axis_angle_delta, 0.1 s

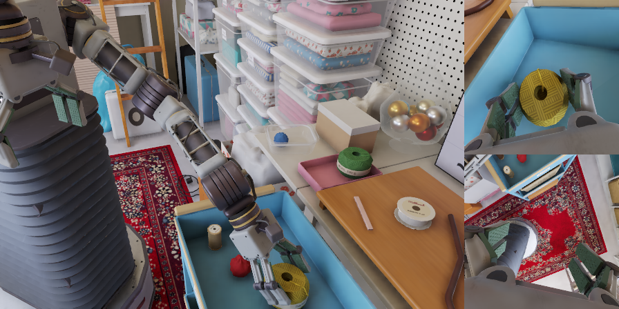R 466 -224 343, 0 0 -100, 0 -100 0, 112. L 829 -66 21, 64 -11 -76, -18 -98 0, 76. Camera 912 -509 620, -35 75 -56, 91 42 0

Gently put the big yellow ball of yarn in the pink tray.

right position: 0.0 0.1 0.1; rotation: -0.76 -0.65 -0.02 0.1
left position: 0.1 1.2 3.5; rotation: -0.04 -0.95 -0.30 0.1; gripper: 7.5
